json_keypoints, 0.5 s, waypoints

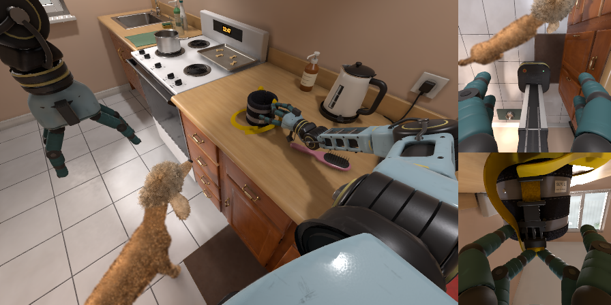R 525 -608 296, 99 -13 -6, 14 99 6, 86, tips 19 -34 131, 19 68 130, -19 11 132, -19 -6 130. L 471 -1 494, 0 0 -100, 0 -100 0, 112, tips 19 66 131, 19 -66 131, -19 -66 131, -19 66 131. Camera 110 -43 768, 53 -41 -74, -61 -79 0
{"right": {"points": [406.0, -592.5, 303.4, 517.5, -660.9, 292.7, 531.9, -555.7, 298.6], "thumb": [18.8, -34.3, 131.2], "index": [18.6, 68.2, 130.2], "middle": [-18.6, 10.9, 131.6], "ring": [-18.6, -6.1, 129.8]}, "left": {"points": [470.8, -0.4, 614.0, 471.4, -66.6, 494.2, 471.2, 65.1, 493.9], "thumb": [18.6, 66.1, 131.0], "index": [18.6, -66.1, 131.0], "middle": [-18.6, -66.1, 131.0], "ring": [-18.6, 66.2, 131.0]}}

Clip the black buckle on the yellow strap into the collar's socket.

{"right": {"points": [405.8, -598.4, 308.3, 516.3, -661.1, 275.5, 527.0, -556.0, 281.6], "thumb": [18.7, -34.5, 131.2], "index": [18.6, 67.6, 130.0], "middle": [-18.6, 1.0, 127.7], "ring": [-18.6, 2.0, 125.8]}, "left": {"points": [471.2, -0.5, 613.8, 471.7, -66.5, 493.9, 471.5, 65.2, 493.8]}}
